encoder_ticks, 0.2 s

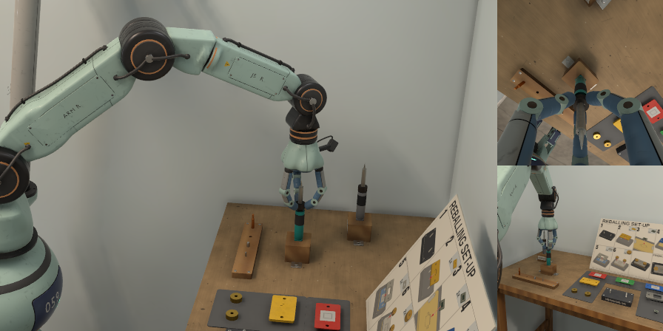R joints -22 38 69 -5 64 96, 550 226 939, 1 -1 -100, 30 -95 1, 17, tips 0 -16 146, 15 9 146, -15 9 146. Torso joints 233. Base. Camera 653 -1252 1696, -14 90 -41, 99 16 2
1794,2476,2835,1995,2779,3146,17,0,-16,146,15,9,146,-15,9,146,233,0,0,2048

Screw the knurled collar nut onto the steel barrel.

1795,2479,2831,1998,2780,3452,2,0,-11,144,9,6,143,-9,5,143,233,0,0,2048
